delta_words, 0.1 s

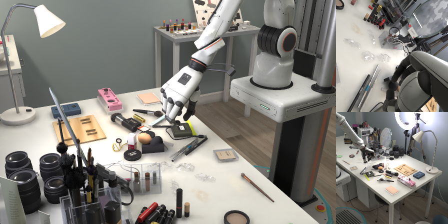R 45 585 1118, -8 98 18, -67 8 -73, 10, tips 25 44 155, 25 89 156, 9 62 106, -14 57 94, -30 55 85. Base. Camera 1423, 0 44 90, 100 0 0

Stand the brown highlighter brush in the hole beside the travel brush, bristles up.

R right 35 down 2 near 38 tipnear 2 cw 3 tipright 3 open 1t500500500i500500500m499500499r500501499l500500500 B500500500
